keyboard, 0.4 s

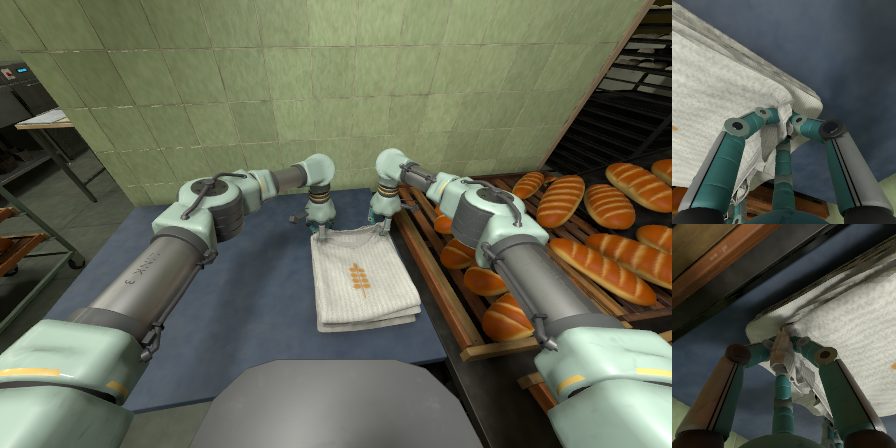R 153 526 549, 0 100 -1, -78 0 -63, 4, tips 0 -9 147, 8 7 149, -10 4 148. L -47 526 520, 0 100 -1, -93 1 36, 6, tips 0 10 147, 13 -4 148, -8 -6 148. Base. Head 0 42. Camera 620, 0 67 74, 100 0 0

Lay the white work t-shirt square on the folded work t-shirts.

R> f5 w5 z4 L> a1 f5 w5 x6
